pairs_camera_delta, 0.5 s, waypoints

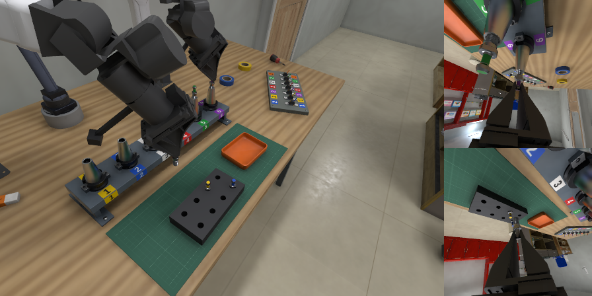R -98 7 469, 48 52 71, -27 -68 68, 9. L -30 -207 677, 56 36 74, -41 -66 63, 10. Camera 472, 9 -72 -69

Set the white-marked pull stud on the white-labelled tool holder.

R: position x=-57 y=-95 z=+31 rotation rx=+0.2 ry=-4.3 rz=-4.4 grip=-9 | L: position x=+0 y=+0 z=+0 rotation rx=+0.0 ry=-0.1 rz=+0.0 grip=-10
